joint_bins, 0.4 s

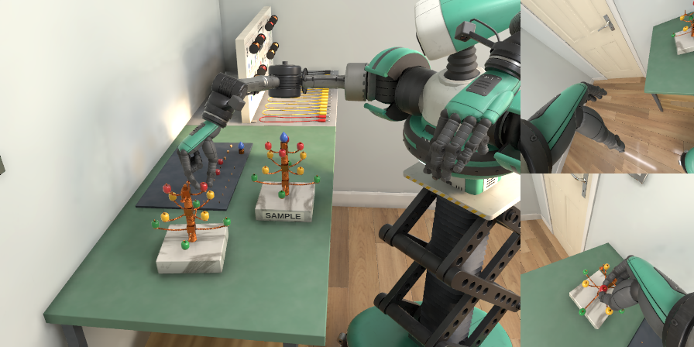R joints 99 48 -74 88 -111 70 -125, 655 -189 1019, 4 26 -97, 99 -16 0, 5, tips 15 32 124, 16 59 125, 7 45 63, -10 43 56, -22 42 51. L joints 104 69 -41 121 89 -111 47, 401 269 1187, 0 0 -100, -100 0 0, 96, tips 15 12 123, 21 -106 124, 4 -106 125, -13 -107 122, -28 -104 102. Torso joints 205. Base. Camera 995 698 1537, -43 -77 -47, -86 51 -6

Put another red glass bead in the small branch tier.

129 129 129 128 129 130 127 23 127 119 130 127 136 130 128 128 128 128 128 128 128 128 128 128 128 128 128 128 128 128 255 128 128 128 128 128 128 128 128 128 128 128 128 128 128 128 128 128 128 128
